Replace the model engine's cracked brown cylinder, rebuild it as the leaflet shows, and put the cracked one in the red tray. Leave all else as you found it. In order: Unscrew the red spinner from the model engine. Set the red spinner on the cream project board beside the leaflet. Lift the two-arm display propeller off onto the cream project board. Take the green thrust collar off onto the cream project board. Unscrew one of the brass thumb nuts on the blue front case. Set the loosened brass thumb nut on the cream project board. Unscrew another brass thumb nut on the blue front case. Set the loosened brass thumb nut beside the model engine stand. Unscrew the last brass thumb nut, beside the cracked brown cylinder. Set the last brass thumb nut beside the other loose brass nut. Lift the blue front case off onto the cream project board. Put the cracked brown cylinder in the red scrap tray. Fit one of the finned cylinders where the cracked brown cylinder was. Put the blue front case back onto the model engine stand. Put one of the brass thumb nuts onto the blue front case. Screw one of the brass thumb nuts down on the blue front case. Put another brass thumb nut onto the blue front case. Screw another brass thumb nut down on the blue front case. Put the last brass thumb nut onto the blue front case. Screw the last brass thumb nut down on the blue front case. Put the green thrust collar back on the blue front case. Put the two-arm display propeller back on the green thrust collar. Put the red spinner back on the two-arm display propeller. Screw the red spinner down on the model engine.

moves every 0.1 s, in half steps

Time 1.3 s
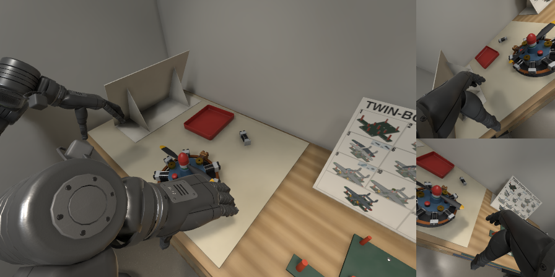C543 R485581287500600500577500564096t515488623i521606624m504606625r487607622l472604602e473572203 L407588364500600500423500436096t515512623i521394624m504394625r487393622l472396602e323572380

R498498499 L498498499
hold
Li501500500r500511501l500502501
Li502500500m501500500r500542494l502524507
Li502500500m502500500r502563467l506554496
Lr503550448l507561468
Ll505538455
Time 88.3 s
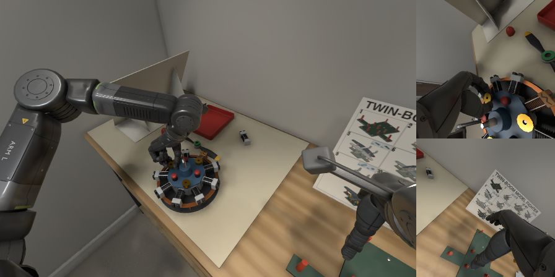C543 R553581284500600500567500575096t515488623i521606624m504606625r487607622l472604602e553572199 L458615347502597477593490464017t515470624i524437625m506438625r490460559l479460554e405548343

L494498501500410500500t499500500i499500500m500499500r500500502l500500501
Lt500501500i500499500r500500502
L498498499500510500500t500502500i500498500m500498500
L501498498500562500500t501502500i500498500m500498500
L504498498500598500500t500502500i500497500m500497500
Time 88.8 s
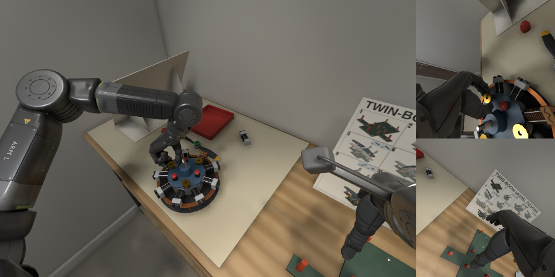C543 R553581284500600500567500575096t515488623i521606624m504606625r487607622l472604602e553572199 L458615347502597477593490465023t515473624i524434625m506435625r490460561l478460555e406548343

L503498500500616500500t500502500e487490497
L502498497500622500500
L502498497500626500500m500498500r500500501l501500501e456488501
L501498496500626500500r500500502l501501502
L501498496500624500500t500494500i500504500m500505500r500500505l500501504
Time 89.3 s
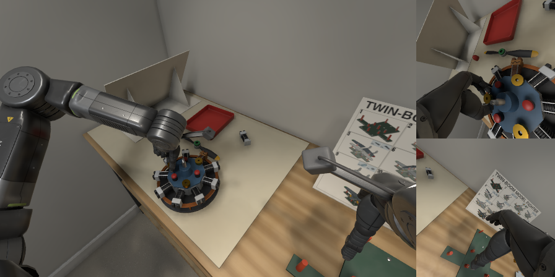C543 R553581284500600500567500575096t515488623i521606624m504606625r487607622l472604602e553572199 L458615347481597487514490401027t515474624i524433625m506432625r490460563l479461557e397546343

L501498493500622500500t500495500e418518514
L499498494500610500500t500495500i500504500m500506500
L497496495500590500500t500501500i500504500m500501500
Lt500498499i500501500m500502499
L498498499500490500500t500493498i499502499m500504498r500499499e507494498
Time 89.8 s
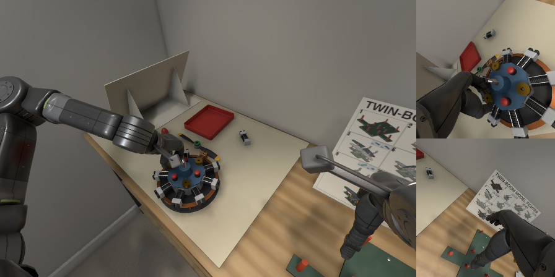C543 R552581284500600500566500575096t515488623i521606624m504606625r487607622l472604602e553572199 L458615347477597503446489417020t515471624i524437626m506437626r490460566l478461559e380552346

L499500502500438500500t501488497i499504498m500506497r500500497l501500497e550476491
L500498503500402500500
L498498503500382500500m500505498r500500497e586478489
L496498505500376500500t502489497i499505499m500506498r500500497l501499497
L495496503500376500500t503487497r500500497e570494489
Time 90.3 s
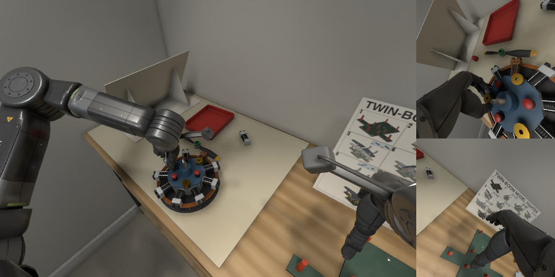C543 R553581284500600500566500575096t515488623i521606624m504606625r487607622l472604602e553572199 L458615347484597483532489406018t514470624i524437625m507437625r490460562l479460555e396547343

L493498502500376500500t503486496i499506498m499507497r500500497
L494498501502374501500r500500497l500500498
L493498499499374502500i499506498l500500498e532502495
L493498499499388502500t501493499i499503500m500504499r500500499l500500499e520492490
L494496498500410500500t500501500i500500501m501500500r500500502l500500501
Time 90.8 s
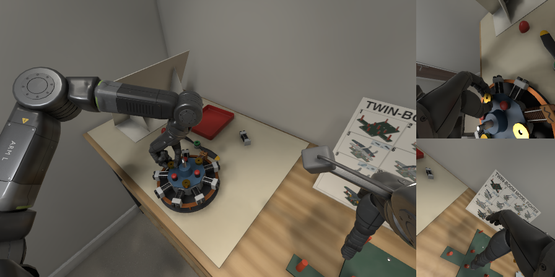C543 R553581284500600500566500575096t515488623i521606624m504606625r487607622l472604602e553572199 L458615347506597478598490480018t514470624i524437625m506437625r491460558l479460553e406547342

Lt500501500i500499500m501499500r500500502
L498498499500510500500t500502500m500498500
L500500500500562500500t500502500i500498500m500498500e505490494
L503498500500598500500t500503500i500497500m500497500
L504498498500618500500m500497500
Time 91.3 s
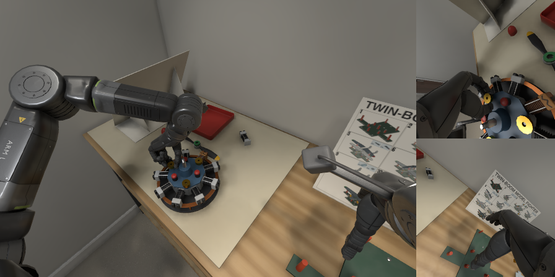C543 R553581284500600500567500575096t515488623i521606624m504606625r487607622l472604602e553572199 L458615347497597477585490448025t514473624i524433625m506434625r491460560l479460554e406545341

L504498498500624500500l501500501e472492501
L502498497500626500500r500500502l500500502
L501498496500626500500r499499504e442496505
L499498494500624500500t501494500i500505500m500506500r499500505l500501505
L499498494500622500500e415516514
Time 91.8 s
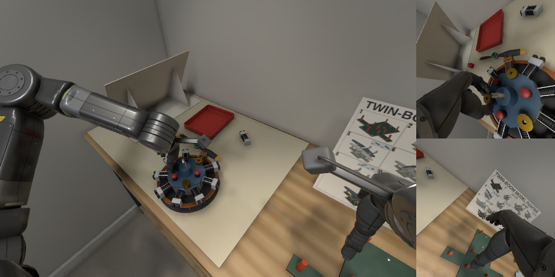C543 R553581284500600500566500575096t515488623i521606624m504606625r487607622l472604602e553572199 L458615347479597489503490401025t514473624i524433625m506433626r490460564l479460557e394545342

L499498494498612499500i500505500m500506500r500500502
L499498494500588497500t500501500i499505500m500501500
L497498498501556498500i499505500m500500499e452520506
L497498498500526500500t499496499i500501500m500503499
Lt500489497i500502498m500505498r500500499l500500499
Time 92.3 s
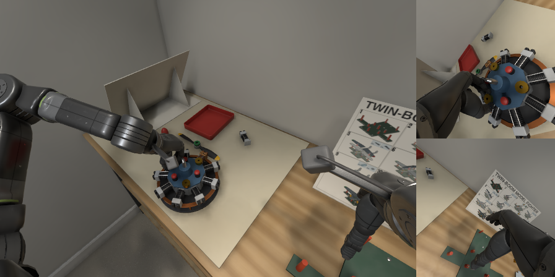C543 R553581284500600500567500575096t515488623i521606624m504606625r487607622l472604602e553572199 L459615347477597505440490420019t516472625i524438626m506437626r490460566l479461560e379550344

Lt500485496i499504498m500507498r500500497l501500497
Lt500488497i499505498m500506498
Lr500500497l501500497
Lt499489497r500500497l500500497
L497498500
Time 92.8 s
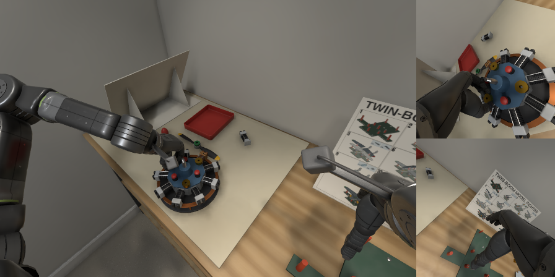C543 R553581284500600500566500575096t515488623i521606624m504606625r487607622l472604602e553572199 L458615347477597504441490420017t517470624i524438625m507438626r490460562l479461556e379550344

Lt499488497m499507498r500500497l500500498
Li499506499r500499497l500499498
Lt499486496i499506498m500507497
L497500500t500485496i499507498m500508497r500499498l500499498
Lr500499498
L497498500500496500500l500499499
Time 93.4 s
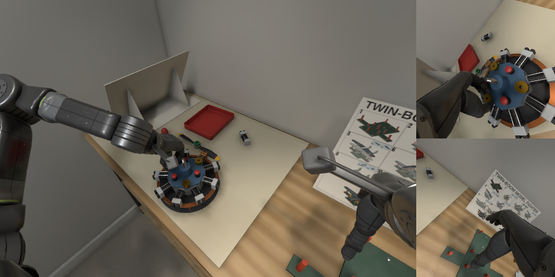C543 R553581284500600500567500575096t515488623i521606624m504606625r487607622l472604602e553572199 L458615347477597504441490420017t517470625i524439625m506438626r490459557l478460552e379550344

L499498502500476500500r500499499l500499499
L498500503500450500500
L496500505500416500500e570472489
L496500505500390500500t499485495r499499499l500499500
L496498505502378501500e588480485
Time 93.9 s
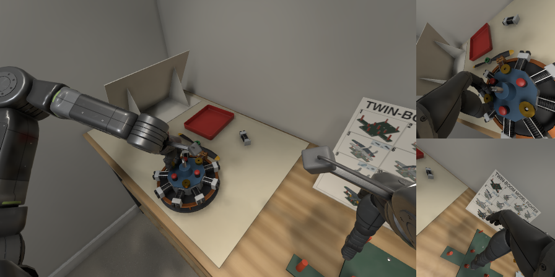C543 R553581284500600500567500575096t515488623i521606624m504606625r487607622l472604602e553572199 L458615347479597492490489401017t516470625i524439625m506438626r490458556l478458551e391545343

L495500503499376502500
L492498504500376500500e563500491
L490498503500374500500e551504494
L490498500500376500500e535508497
L491498498500380500500t501488497i499504499m500506497e520514503
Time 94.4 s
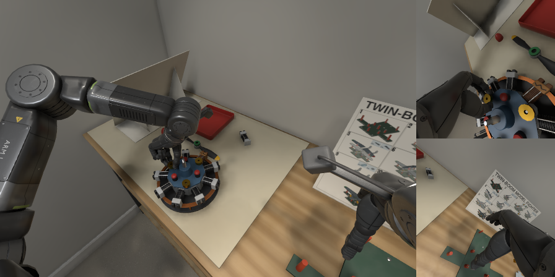C543 R553581284500600500566500575096t515488623i521606624m504606625r487607622l472604602e553572199 L458615348497597477584490446016t515470624i524440625m506438626r490458556l478458551e405545341

L492498497500402500500t500496499i500501499m500502499e508514506
L495498496500432500500t500501500i500499500m500499500e501508506
L497500498500484500500t500502500i500499500m500499500
L500498497500536500500t500502500i500498500m500498500
L504500498500582500500t500502500i500497500m500498500
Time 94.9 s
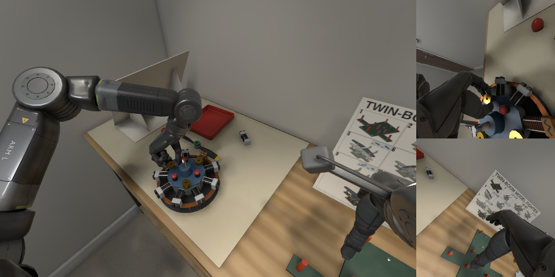C543 R552581284500600500566500575096t515488623i521606624m504606625r487607622l472604602e553572199 L458615348506597478598490482021t515473625i524438625m507436626r490458556l478458551e406547342

L506498499500610500500t500504500i500494500m500495500r500501501l500501501e492488494
L504498498500622500500t500503500r501503503l500500503
L502496497500624500500t500501500i499497500r500502506l500501504
L502496497498624499500l501502506e447496506
L501498496498622499500t500495500i500502500m500504500r500500507l501503506
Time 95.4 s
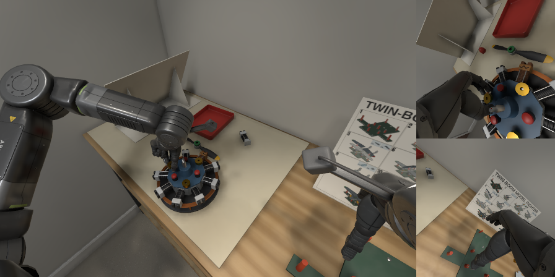C543 R553581284500600500566500575096t515488623i521606624m504606625r487607622l472604602e553572199 L458615347484597483535489407029t515476625i524432625m507431626r490460561l478459555e399545342

L499498494501624498500t500494500i500504500m500506500e420510511
L499498494501620498500t500494500i500504500m500506500
L499498494500602500500t500498500i500504500m500506500
L497498498500568500500t499500499i500504500m500501499e445522508
L497500500500516500500i500504500
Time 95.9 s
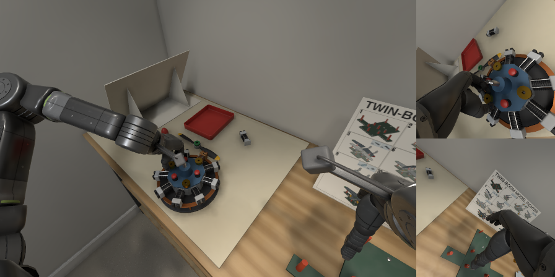C543 R552581284500600500566500575096t515488623i521606624m504606625r487607622l472604602e553572199 L458615347477597502451490414020t516472625i524436625m507438626r490460566l478461560e381549344

L497498500500464500500t500495499i500501500m500503499
L499500502500418500500t500489498i499502499m500506499r500499498l501499498e566476491
L499498502500392500500t501489498r500500497
L498498503500378500500t503489497i499504498m499505498r500500497l501500497e588480485
L496498505500374500500t503488497m499506498r500500497l501500497
